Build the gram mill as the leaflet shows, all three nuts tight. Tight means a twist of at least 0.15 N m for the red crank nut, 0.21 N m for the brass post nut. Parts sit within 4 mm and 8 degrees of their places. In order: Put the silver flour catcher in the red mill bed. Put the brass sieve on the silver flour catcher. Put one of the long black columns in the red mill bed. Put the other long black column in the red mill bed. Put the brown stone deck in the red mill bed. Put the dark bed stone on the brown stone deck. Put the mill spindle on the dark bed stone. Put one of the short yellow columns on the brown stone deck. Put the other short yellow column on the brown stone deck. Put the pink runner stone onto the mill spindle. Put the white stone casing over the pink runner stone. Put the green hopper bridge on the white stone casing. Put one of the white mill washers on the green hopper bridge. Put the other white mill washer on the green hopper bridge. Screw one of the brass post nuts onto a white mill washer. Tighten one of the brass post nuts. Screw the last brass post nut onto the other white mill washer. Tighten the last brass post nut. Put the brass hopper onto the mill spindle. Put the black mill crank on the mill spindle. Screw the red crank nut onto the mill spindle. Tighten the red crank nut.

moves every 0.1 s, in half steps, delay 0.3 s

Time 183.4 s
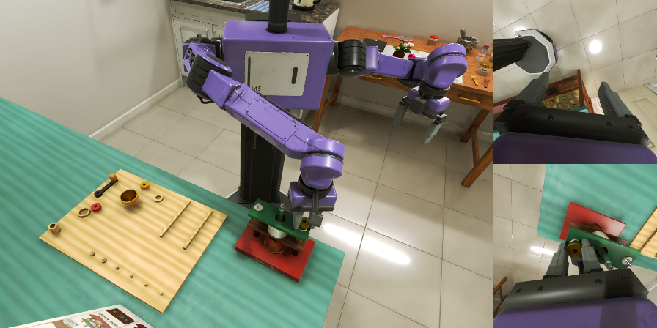C543 R532641351500600500400500498029e473573409 L621623423500600500550500413094e650606492

R500500500500546500500
R500502500500592500500e504490506
R500502500500634500500
R500502500500654500500
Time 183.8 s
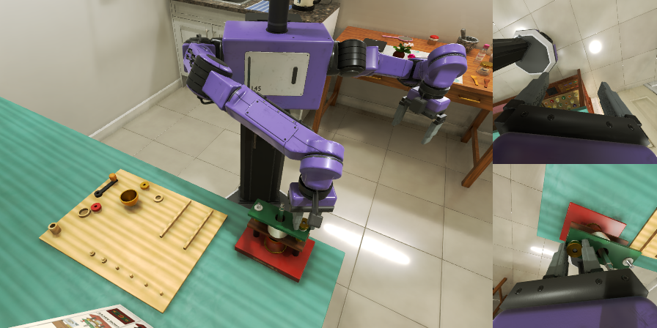C543 R532641351500600500400500500028e473573409 L621623423500600500550500413094e650606492

R500502500500660500500
R500502502500664500500e514478510
R500502502500664500500
R500502502500664500500
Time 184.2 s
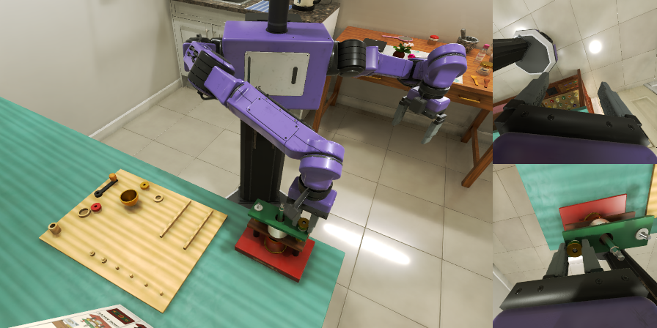C543 R532641351500600500424500565028e475571410 L621622423500600500550500413094e650606492

R500502502500664500500
R500502502500664500500
R500502502500664500500
R500502502500664500500
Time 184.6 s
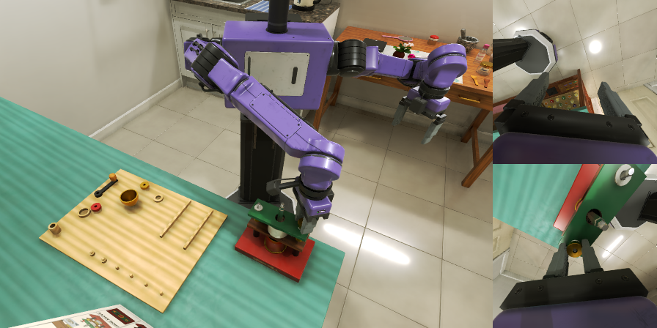C543 R532641351500600500498500600028e477567412 L621623423500600500550500413094e650606492

R500502502500664500500e520486514
R500502502500664500500e512494506
R500502502500664500500e504498502
R500502502500664500500
